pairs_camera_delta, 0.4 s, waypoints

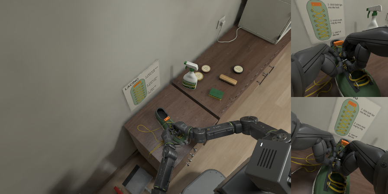R 185 217 1262, -39 41 83, -52 -83 17, 5, tips 15 27 91, 15 51 91, 6 37 62, -8 34 55, -18 33 50. L 173 226 1264, 46 -9 88, 58 78 -22, 0, tips 15 -32 91, 16 -44 92, 6 -37 54, -8 -35 49, -18 -34 44. Base. Camera 1295, -10 -50 -86

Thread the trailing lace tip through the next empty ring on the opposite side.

R: position x=+0 y=+0 z=+1 grip=-5 thumb thumb_x=+0 thumb_y=+5 thumb_z=+0 index index_x=+1 index_y=-5 index_z=+0 middle middle_x=+0 middle_y=-1 middle_z=-1 ring ring_x=+0 ring_y=+0 ring_z=+0 little little_x=+0 little_y=+0 little_z=+0 | L: position x=+0 y=+0 z=+0 thumb thumb_x=+1 thumb_y=-5 thumb_z=-2 index index_x=+1 index_y=+5 index_z=-3 middle middle_x=+0 middle_y=+0 middle_z=+1 ring ring_x=+0 ring_y=+0 ring_z=+0 little little_x=+0 little_y=+0 little_z=+0 | base forward=+0 left=+0 turn_left=+0.0
